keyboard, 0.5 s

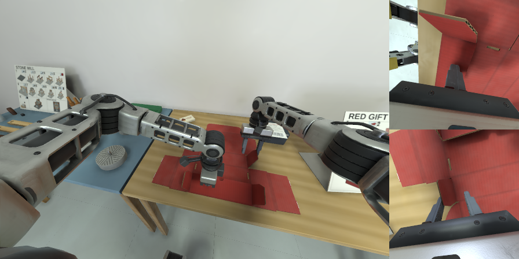R 246 443 376, -6 96 -27, -98 0 21, 47. L 50 470 249, -1 100 0, 21 0 98, 0. Base. Camera 1260, 0 64 77, 100 0 0

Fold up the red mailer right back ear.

R> a1 x9
